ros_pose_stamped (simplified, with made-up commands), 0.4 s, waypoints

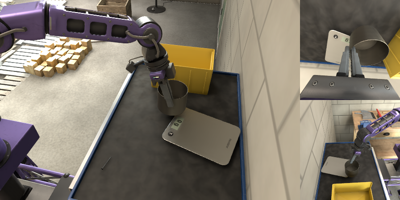R 602 244 106, 29 0 -96, 0 100 -1, 5. Camera 679 -304 621, -19 71 -68, 97 24 -2
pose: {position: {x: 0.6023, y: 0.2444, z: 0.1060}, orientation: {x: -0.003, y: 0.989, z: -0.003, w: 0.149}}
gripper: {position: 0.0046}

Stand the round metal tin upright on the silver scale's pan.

pose: {position: {x: 0.6869, y: 0.1914, z: 0.1087}, orientation: {x: -0.003, y: 0.988, z: -0.002, w: 0.154}}
gripper: {position: 0.0000}
